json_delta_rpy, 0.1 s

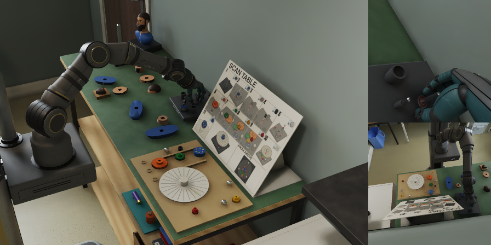R 658 106 36, 4 -2 -100, 95 31 3, 26, tips 13 20 105, 20 58 105, 5 59 105. Base. Camera -102 -1350 1037, 36 75 -56, 90 -44 0

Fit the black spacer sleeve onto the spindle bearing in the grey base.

{"arm": {"position": {"x": 0.5, "y": 0.1, "z": 5.3}, "grip": 0.31}}
